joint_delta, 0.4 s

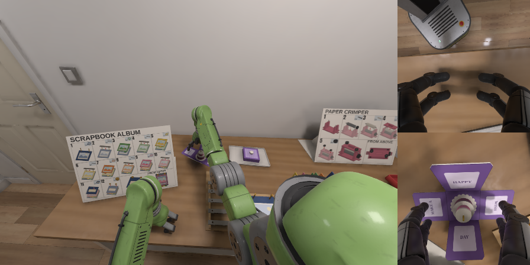R joints 12 20 61 28 126 141 -98, 598 -311 42, 0 1 -100, -85 -52 0, 126, tips 19 -74 146, 18 74 147, -18 74 147, -18 -74 147. L joints -36 -37 85 69 108 161 18, 356 1 14, 0 0 -100, 59 81 0, 46, tips 18 31 131, 18 -31 131, -18 -31 131, -18 32 131. Torso joints 590. Base. Camera 109 -40 647, 68 -36 -64, -46 -89 0

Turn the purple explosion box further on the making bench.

R498495445539534452542500t500500500i500499500m500499500r500501500 L500497501497516482516501i500500500m500500500r500500500 T503 B500500500
